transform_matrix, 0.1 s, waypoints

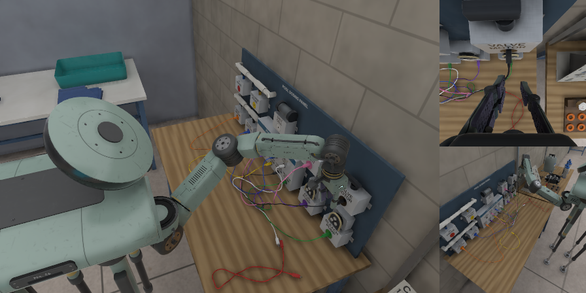R 800 -118 313, 21 0 -98, -4 -100 0, 30. Base. Camera 217 -579 1072, 27 72 -63, 94 -35 0
matrix: 0.977 -0.036 0.210 0.800 -0.036 -0.999 -0.004 -0.118 0.210 -0.004 -0.978 0.313; gripper: 0.030
base: 0.000 0.000 0.000

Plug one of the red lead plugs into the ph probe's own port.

matrix: 0.928 -0.326 0.181 0.720 -0.320 -0.945 -0.061 -0.155 0.191 -0.001 -0.982 0.274
base: 0.001 -0.001 0.000
